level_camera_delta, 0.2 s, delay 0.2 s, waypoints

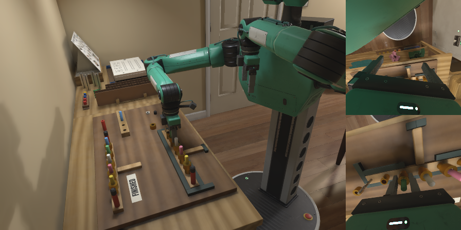R -45 593 846, -1 100 0, 26 0 -97, 30. L 266 384 882, 1 100 1, -6 1 -100, 110. Base. Camera 678, -4 50 87, 100 8 0

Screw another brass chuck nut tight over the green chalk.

R499501495499612500490 L500500500500499500500 B500500500
